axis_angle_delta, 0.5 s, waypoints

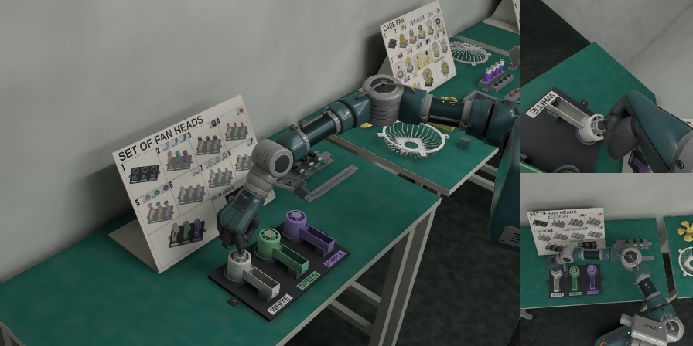R 602 199 87, 1 1 -100, 34 94 1, 0, tips 21 44 80, 18 45 123, 6 44 74, -10 40 66, -22 38 60. Base. Camera 242 1186 1035, 26 -78 -57, -93 -36 7

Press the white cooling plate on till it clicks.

position: -0.1 -0.3 -1.4; rotation: -0.92 0.39 0.08 0.4; thumb: 0.0 0.0 0.0; index: 0.0 0.4 0.1; middle: 0.0 -0.1 0.0; ring: 0.0 0.0 0.0; little: 0.0 0.0 0.0
base: 0.0 0.0 0.0
